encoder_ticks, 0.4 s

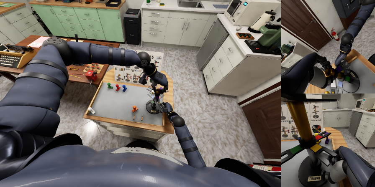R joints -14 12 -18 106 5 -36 55, 444 -94 29, 22 58 -78, 94 -34 2, 19, tips 17 24 124, 16 73 125, 6 44 72, -10 41 65, -21 40 59. L joints 90 23 -104 98 104 -42 -27, 455 -51 243, 0 1 -100, 6 100 1, 21, tips 16 -28 124, 24 -64 125, 6 -65 125, -10 -43 56, -22 -42 51. Torso joints 878. Base. Head 8 57. Camera 117 11 716, 54 7 -84, 14 -99 0
1886,2186,1842,3251,2103,1633,2669,19,17,24,124,16,73,125,6,44,72,-10,41,65,-21,40,59,3070,2311,867,3163,3232,1568,1742,21,16,-28,124,24,-64,125,6,-65,125,-10,-43,56,-22,-42,51,878,0,0,2048,2139,2699

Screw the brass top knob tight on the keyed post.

1889,2186,1839,3239,2105,1632,2668,24,15,20,124,15,74,125,6,44,73,-10,41,64,-21,40,58,2959,2244,1021,2994,3348,1287,1319,6,14,-40,121,23,-60,124,6,-60,123,-11,-43,56,-21,-41,52,878,0,0,2048,2139,2699
